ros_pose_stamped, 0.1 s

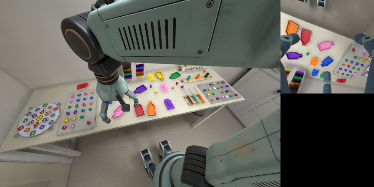R 260 192 284, 0 0 -100, 31 95 0, 117, tips 0 -67 146, 57 33 147, -57 33 147. Base. Camera 49 183 612, 57 -22 -79, -37 -93 0
pose: {position: {x: 0.2603, y: 0.1920, z: 0.2836}, orientation: {x: -0.155, y: -0.988, z: 0.000, w: 0.001}}
gripper: {position: 0.1173}
thumb: {thumb_x: 0.0000, thumb_y: -0.0674, thumb_z: 0.1463}
index: {index_x: 0.0574, index_y: 0.0331, index_z: 0.1465}
middle: {middle_x: -0.0574, middle_y: 0.0330, middle_z: 0.1466}
base: {forward: 0.0000, left: 0.0000, turn_left: 0.000}

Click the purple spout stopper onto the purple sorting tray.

pose: {position: {x: 0.2763, y: 0.1373, z: 0.2616}, orientation: {x: -0.308, y: -0.951, z: 0.000, w: 0.001}}
gripper: {position: 0.1000}
thumb: {thumb_x: 0.0000, thumb_y: -0.0624, thumb_z: 0.1463}
index: {index_x: 0.0464, index_y: 0.0271, index_z: 0.1465}
middle: {middle_x: -0.0464, middle_y: 0.0270, middle_z: 0.1465}
